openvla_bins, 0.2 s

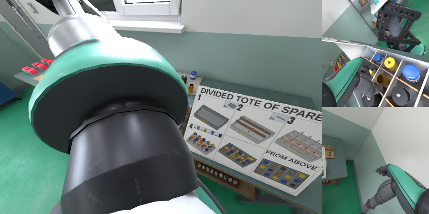R 461 166 -183, 9 64 76, 94 -31 15, 96, tips 15 -12 123, 21 106 124, 4 106 125, -13 107 122, -28 104 102. L -39 -22 607, 8 64 77, -56 -60 56, 24, tips 15 -20 124, 15 -74 125, 6 -43 73, -10 -41 64, -22 -40 58. Base. Head 71 48. Camera 531, -8 -64 -76

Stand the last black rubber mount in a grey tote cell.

128 128 128 128 128 128 255 128 128 128 128 128 128 128 128 128 128 128 128 128 128 128 137 100 118 126 120 116 65 128 128 128 128 128 128 128 128 128 128 128 129 128 128 128 128 128 128 128 128
